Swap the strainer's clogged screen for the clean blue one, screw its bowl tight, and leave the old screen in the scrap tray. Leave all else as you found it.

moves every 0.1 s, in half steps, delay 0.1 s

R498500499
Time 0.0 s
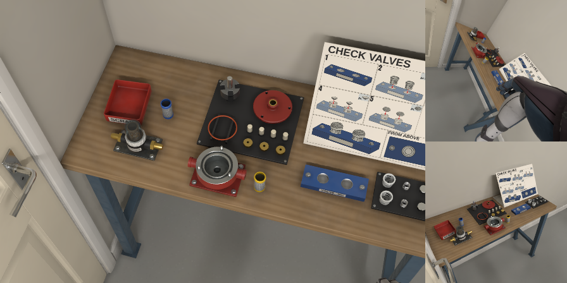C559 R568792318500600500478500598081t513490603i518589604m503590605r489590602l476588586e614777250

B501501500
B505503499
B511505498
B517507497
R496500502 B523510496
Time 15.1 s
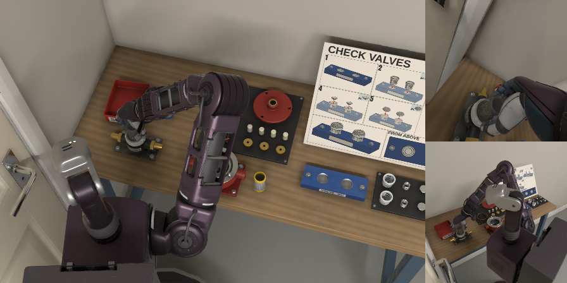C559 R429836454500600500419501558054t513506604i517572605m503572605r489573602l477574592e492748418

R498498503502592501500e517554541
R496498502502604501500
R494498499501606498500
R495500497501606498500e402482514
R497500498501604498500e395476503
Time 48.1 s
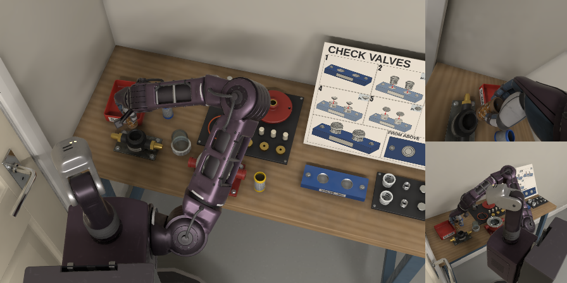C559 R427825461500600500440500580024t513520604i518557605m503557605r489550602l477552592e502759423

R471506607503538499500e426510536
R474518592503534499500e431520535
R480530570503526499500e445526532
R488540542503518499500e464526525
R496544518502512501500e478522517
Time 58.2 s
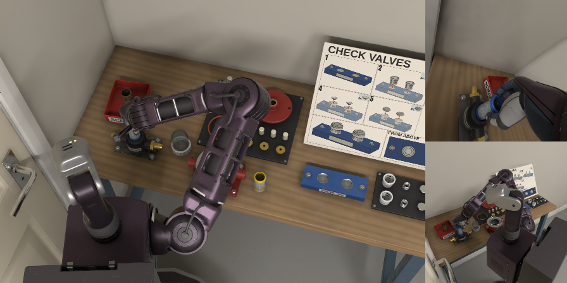C559 R429835455500600500448500586024t513522604i518559605m504558605r489554602l477555592e504766427

R498508499
R498508499
R498510499
R498508499
hold
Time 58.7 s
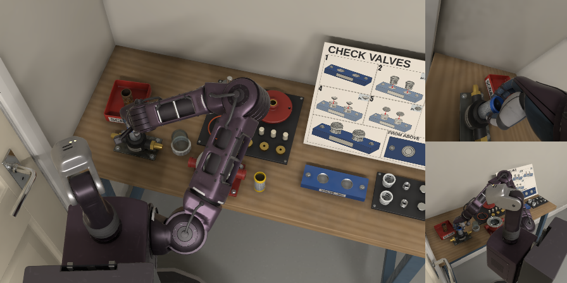C559 R429837455500600500448500586024t513522604i518559605m504558605r489554602l477555592e504768428

R498498499
hold
Rt502514496i499489498m500495498
R498500499
hold
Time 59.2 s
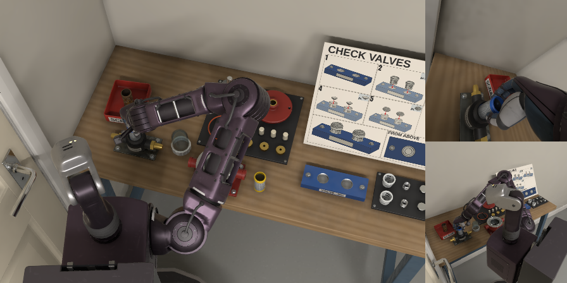C559 R429837455500600500448500586024t513522604i518559605m503558605r489554602l477555592e504768428

hold
Rt501507499i499495499m500498500
Rt499500500i500500499m500500501
Rt500498500i500502500m500502500r500502500l500502500
Rt500496500i500504500m500504500r500505500l500505500
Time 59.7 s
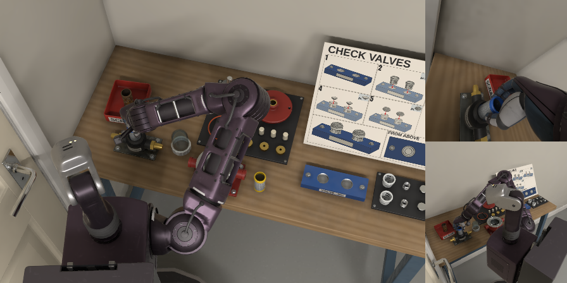C559 R429837455500600500448500586026t513521604i518560605m503558605r489554602l477555592e504768428

Rt500489500i500510500m500511500r500511500l500515500
Rt500482500i500516500m500516500r500518500l500520499
Rt500486500i500512500r500514500
Rr500512499
hold
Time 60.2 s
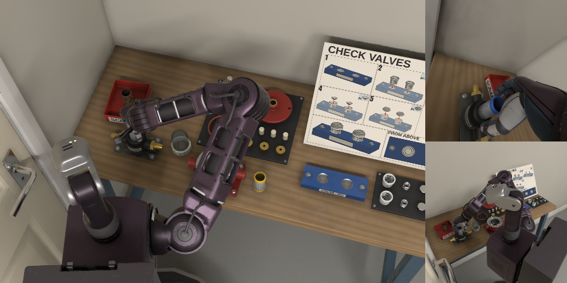C559 R429837455500600500448500586056t513505604i518574605m503573605r489570603l476575592e504768428

Rl500501500
hold
R498498499
R498486499500498500500
R498466499
R509450496500486500500
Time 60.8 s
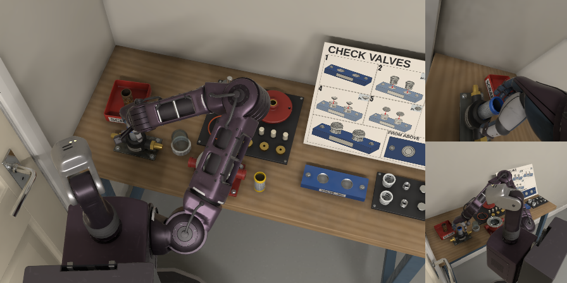C559 R429836455500600500448500585060t513503604i518576605m503576605r489576602l477577591e504767428

R526442495498464499500
R548454494500446500500
R567478494500434500500
R579498495500428500500e590586464
R580506496500432500500e577598470
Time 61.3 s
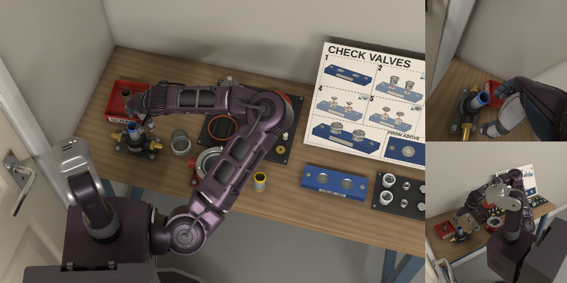C559 R436825454500600500426500567060t513503604i518576605m503576605r489576602l477577591e518768417

R577510494500442500500
R564508492500462500500
R548506494498482499500
R533504497499494497500
R520502498
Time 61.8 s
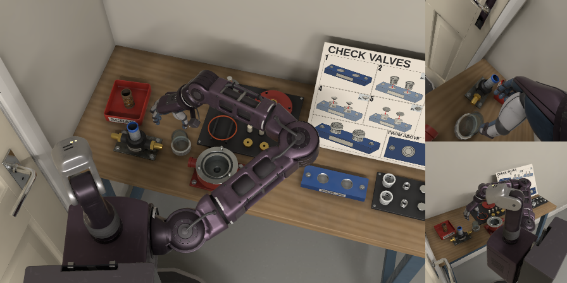C559 R457827452499600500403499525060t513503604i518576605m503576605r489576602l477577591e533785409

R510502499
R503500499
hold
hold
R501518498
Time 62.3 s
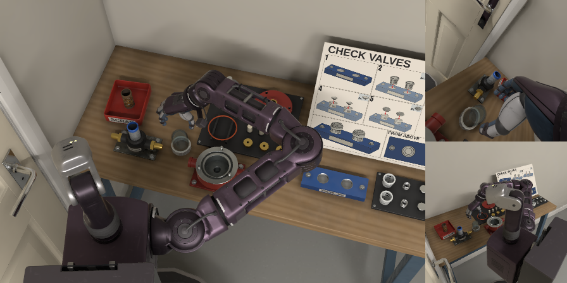C559 R460827452500600500403500524060t513503604i518576605m503576605r489576602l477577591e534786407

R502536497
R501550498
R498554499
R498552499
R499544497
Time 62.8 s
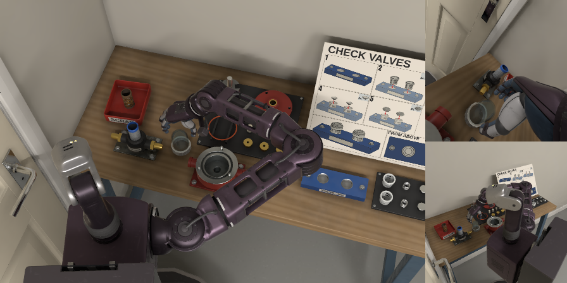C559 R460838452500600500403500524060t513503604i518576605m503576605r489576602l477577591e535790408

R499538497e503510499
R498528499e499504502
R498520499
R498512499
R498506499
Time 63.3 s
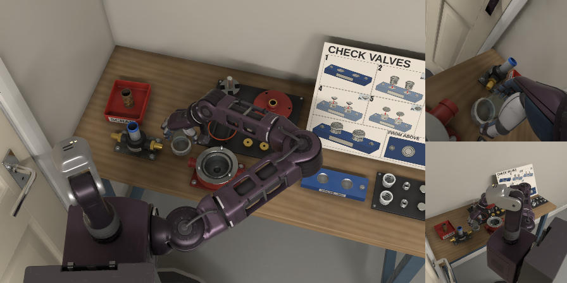C559 R461846452500600500403500524060t513503604i518576605m503576605r489576602l477577591e535793408

hold
hold
hold
Rt500514500i499488500m500488500r500487500l500488501
hold
Rt500513500i500489500m500488500r500488500l500489500
